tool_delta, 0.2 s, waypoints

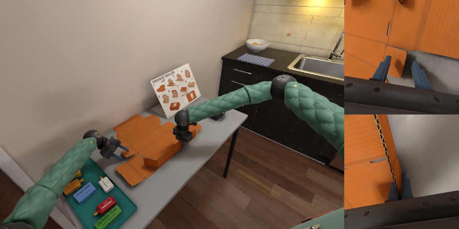R 32 792 727, 0 100 1, 73 1 -69, 3. L -310 784 663, 54 82 19, -58 53 -62, 46. Base. Camera 816, -2 61 79, 100 4 0

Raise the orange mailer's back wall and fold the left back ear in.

R500500501499500500498 L494459517492519497497 B500500500
